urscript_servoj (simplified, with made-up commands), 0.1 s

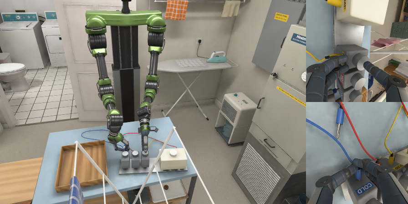R joints -6 30 67 -12 -95 -73, 670 -122 917, 17 45 -87, 13 87 48, 0, tips 0 -6 142, 12 0 143, -12 13 147. L joints -22 22 75 -30 -26 -148, 744 -5 976, 55 -9 -83, 82 -12 56, 30, tips 0 22 145, 12 -27 147, -12 -24 147. Torso joints 711. Base. Camera 1575 -203 1889, -80 23 -55, 25 97 4
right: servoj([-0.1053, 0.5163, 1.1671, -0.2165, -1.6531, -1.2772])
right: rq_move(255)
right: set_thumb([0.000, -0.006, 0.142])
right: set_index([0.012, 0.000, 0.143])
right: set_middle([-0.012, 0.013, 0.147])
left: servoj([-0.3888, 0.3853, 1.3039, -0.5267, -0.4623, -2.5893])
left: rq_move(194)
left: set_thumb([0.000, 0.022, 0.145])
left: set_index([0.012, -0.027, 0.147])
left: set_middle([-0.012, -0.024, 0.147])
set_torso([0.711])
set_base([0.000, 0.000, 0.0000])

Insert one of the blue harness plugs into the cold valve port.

right: servoj([-0.1047, 0.5217, 1.1585, -0.2168, -1.6481, -1.2737])
right: set_thumb([0.000, 0.021, 0.123])
right: set_index([0.012, -0.018, 0.131])
right: set_middle([-0.012, -0.017, 0.131])
left: servoj([-0.3863, 0.3893, 1.2975, -0.5348, -0.4477, -2.5852])
left: rq_move(227)
left: set_thumb([0.000, 0.023, 0.146])
left: set_index([0.012, -0.005, 0.141])
left: set_middle([-0.012, -0.021, 0.146])
